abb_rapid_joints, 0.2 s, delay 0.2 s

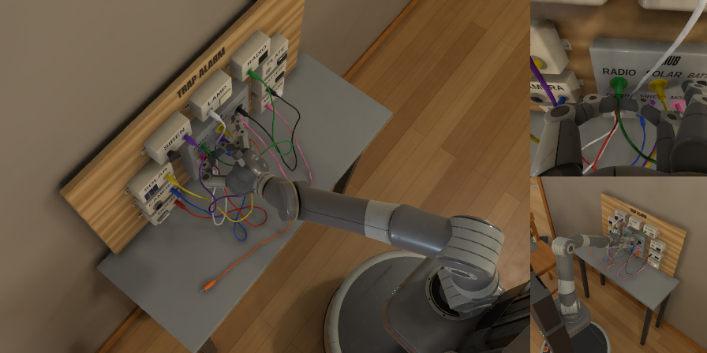R joints -59 15 -37 114 54 -18 62, 725 236 209, 91 11 -39, 11 -99 0, 1, tips 0 -14 156, 30 109 169, 0 11 159, -30 111 168. Torso joints 502. Base. Camera 234 574 1490, 26 -28 -92, -70 -71 3
MoveAbsJ [-58.8,15.2,-36.6,113.7,53.5,-17.5,61.6], vmax, fine, tool0;
g_MoveTo 1.2;
Set_thumb [0.0,-13.9,156.2];
Set_index [30.3,108.6,168.6];
Set_middle [0.0,10.6,159.2];
Set_ring [-30.3,110.8,168.3];
Set_torso [502.1];
Set_base [0.0,0.0,0.0];

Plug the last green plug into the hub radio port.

MoveAbsJ [-59.4,15.0,-37.2,113.6,54.4,-17.5,60.6], vmax, fine, tool0;
g_MoveTo 0.5;
Set_thumb [0.0,0.4,148.4];
Set_index [30.3,95.0,175.6];
Set_middle [0.0,-14.5,144.2];
Set_ring [-30.3,106.8,170.3];
Set_base [0.7,0.0,0.0];
